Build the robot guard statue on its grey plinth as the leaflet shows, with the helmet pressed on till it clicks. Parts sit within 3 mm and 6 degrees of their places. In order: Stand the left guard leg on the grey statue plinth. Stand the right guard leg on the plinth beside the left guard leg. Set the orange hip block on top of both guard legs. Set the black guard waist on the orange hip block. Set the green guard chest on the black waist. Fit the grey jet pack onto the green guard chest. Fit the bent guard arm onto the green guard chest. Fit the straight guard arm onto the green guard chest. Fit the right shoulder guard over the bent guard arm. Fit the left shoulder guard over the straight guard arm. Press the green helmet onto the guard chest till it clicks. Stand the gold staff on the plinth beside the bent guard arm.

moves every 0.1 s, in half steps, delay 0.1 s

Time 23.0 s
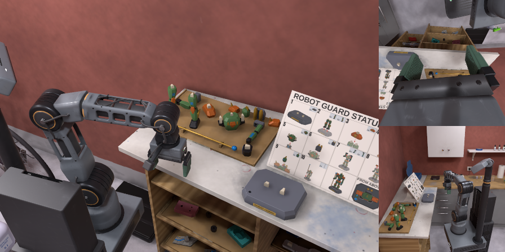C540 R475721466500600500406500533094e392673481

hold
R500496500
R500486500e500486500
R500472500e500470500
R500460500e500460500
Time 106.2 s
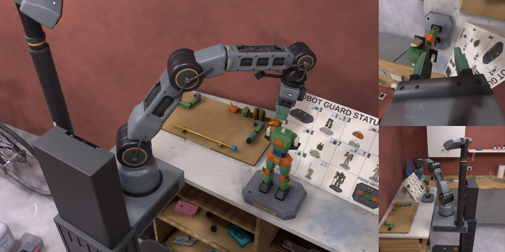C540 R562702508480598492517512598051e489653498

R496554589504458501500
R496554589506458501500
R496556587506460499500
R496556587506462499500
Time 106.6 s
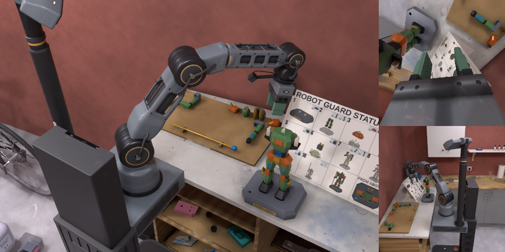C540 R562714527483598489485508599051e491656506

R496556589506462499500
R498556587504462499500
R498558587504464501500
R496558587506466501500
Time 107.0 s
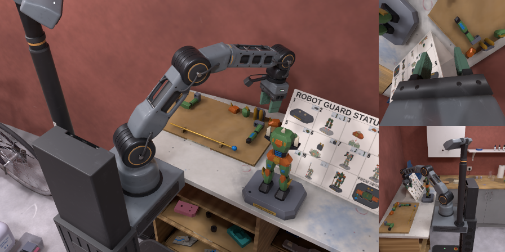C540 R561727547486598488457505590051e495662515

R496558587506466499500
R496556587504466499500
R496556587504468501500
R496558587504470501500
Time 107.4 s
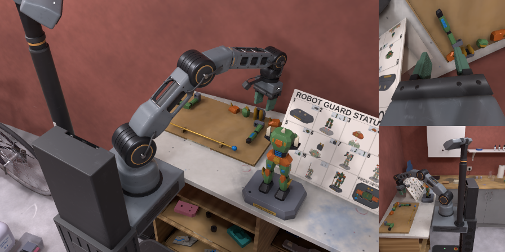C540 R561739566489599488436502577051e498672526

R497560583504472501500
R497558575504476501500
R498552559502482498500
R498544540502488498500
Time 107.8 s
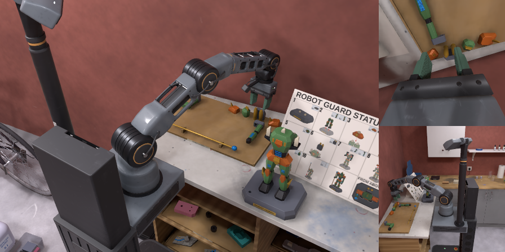C540 R560752582491599487423501564051e501686536

R499532522502494500500
R500522508
R500510502500498500500
hold
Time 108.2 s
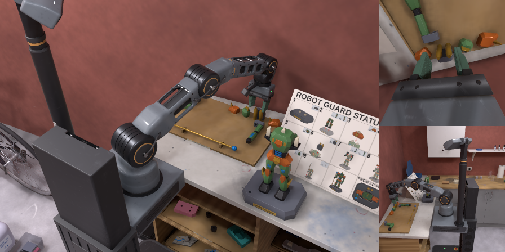C540 R560757585491599487421500561051e502691538

hold
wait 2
R500506500
R500512500500500502500
R498524500
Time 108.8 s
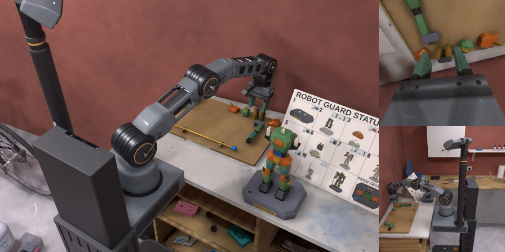C540 R560758585490599487420500561051e502692538

R498532500
R496534497
R496532497
R498524498
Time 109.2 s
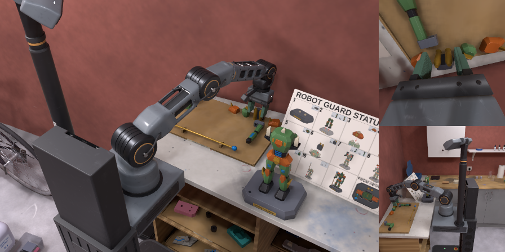C540 R559765585490599487420500561051e502694539

R500514500
hold
hold
R500498500498500500480
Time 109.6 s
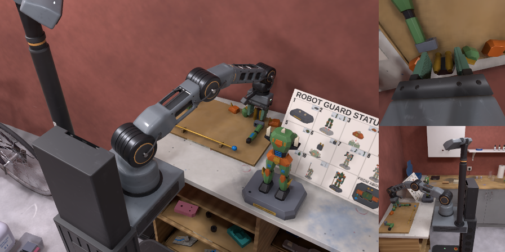C540 R559767585490599487420500561051e503695539

hold
R500500500
hold
hold
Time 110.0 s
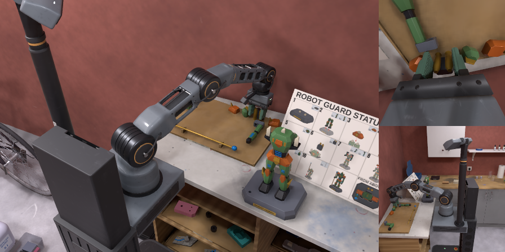C540 R559767585490599486420500561042e502695539

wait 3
R500490500
R500478500
R500462500
R500450498500502500500
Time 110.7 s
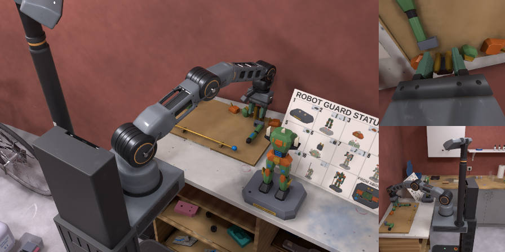C540 R559762585490599486420500561042e502693539

R502450492500510498500
R501456484501522496500
R501460476503536496500
R500462469503546495500
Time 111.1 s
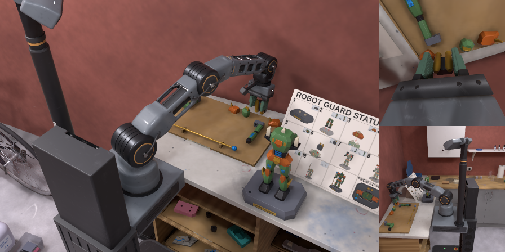C540 R559752582490599489431502573042e501685535

R501464465501552494500
R502464462501554494500
R502466460501554494500
R503466458501556494500
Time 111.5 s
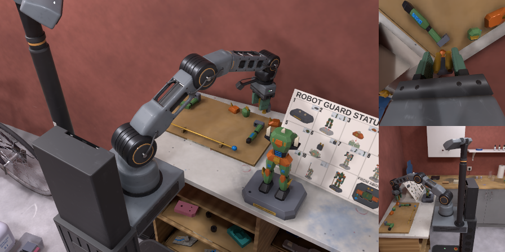C540 R560745574492599494466503594042e498674529

R503464456503556496500
R503462454503556496500
R505460448503556496500
R503458446503556496500
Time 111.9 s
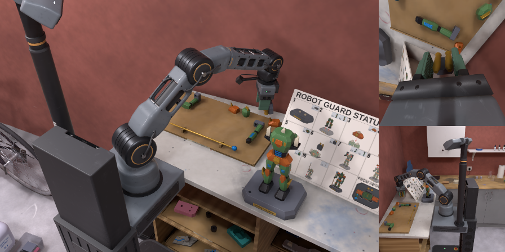C540 R560737563493600499508501600042e495665521

R505458444502556498500
R505458444500554498500
R506458442500554498500
R506456440502556498500
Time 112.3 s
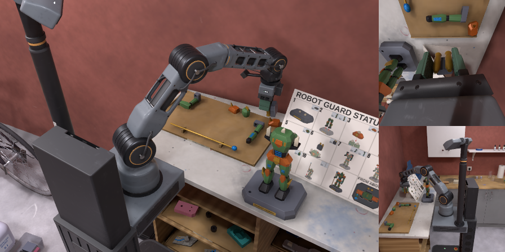C540 R561728551496600503549499587042e490657513

R509456438504556501500
R509456437504556501500
R509456438502556500500
R509456438502556498500
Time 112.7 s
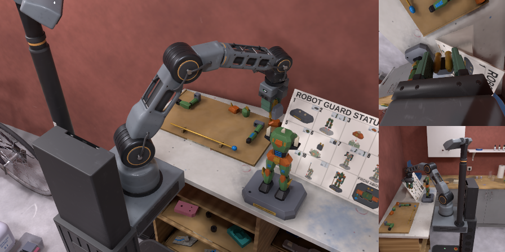C540 R563718537498600507581497558042e486652505

R509456438502554498500
R511456437504554501500
R513456437504556501500
R513458439504556501500
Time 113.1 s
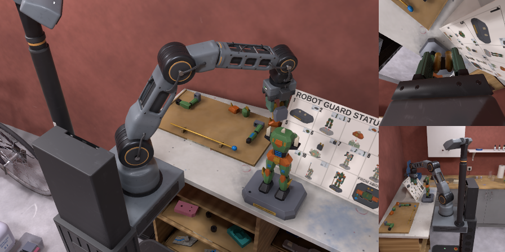C540 R565709523502599510598496520042e483649499

R513458439504556501500
R515458438506554501500
R517460440506552501500
R518464444506552501500
